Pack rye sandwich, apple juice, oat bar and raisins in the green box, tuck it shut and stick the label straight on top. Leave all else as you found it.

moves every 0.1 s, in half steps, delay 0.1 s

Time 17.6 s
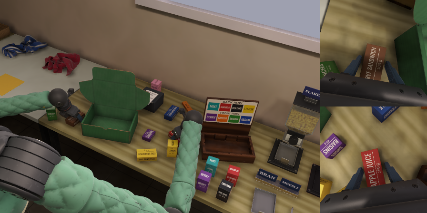C539 R538785534477591536584500554061e521748391 L404785564520591537587500451067e273739503

R497494499 L497496499
hold
hold
L497496499
hold
hold
R497496499500498500480 L497498499500500500482
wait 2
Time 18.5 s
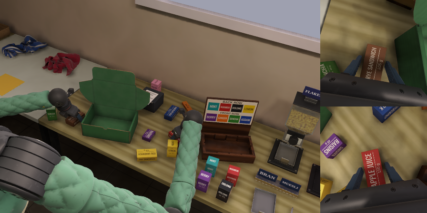C539 R538784534477591535584500555045e521748392 L404784564520591537587500451053e273739503

hold
R499484498 L499488498
R499462498499502498495 L499470498499500498496e506488513
R497430499 L499446498
R497402497 L497424499
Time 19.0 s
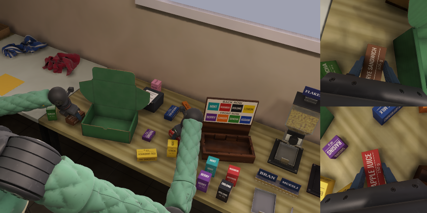C539 R537778534478591535584500554045e523747392 L404779564521591537587499451051e272737505

R485392500502502499500e511484524 L505412496500498500500
R462396504501508502500 L514410492500496500500
R432422509501516502500 L522422490500494500500
R412452514500524500500 L518444492
R395478515500528500500 L513466494500496500500
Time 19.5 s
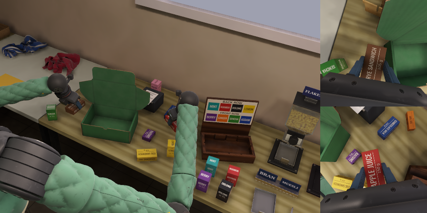C539 R526757536481591538589500545045e523746395 L407760563520591537589500454051e276733510

R388490516500530500500 L505482496
R388498516500530500500
R388500516500530500500e437544535
R388500514500530500500
R389498513500530500500
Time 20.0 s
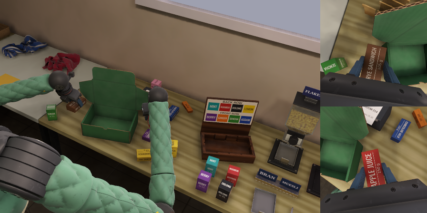C539 R498757540492591541598500519045e509756401 L408758563519591537589500455051e278732511

R390498515500530500500
R392500514500530500500
R388500516501530502500
R389500513500530500500
R404498511502526499500
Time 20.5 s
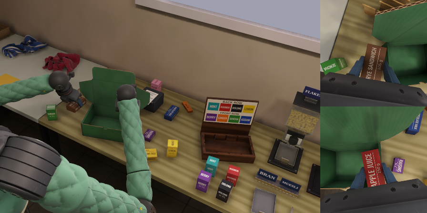C539 R470758544503591542600500492045e492765411 L408759563519591537589500455051e278732511

R427496509502520499500
R453498504500512500500
R481496502
hold
R501496497501500502500
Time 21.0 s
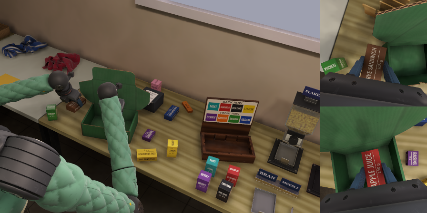C539 R459758546508591541598499482045e484767415 L408759563519591537589499455051e278732511

hold
hold
hold
R501498497 L501496497
hold
R501498497
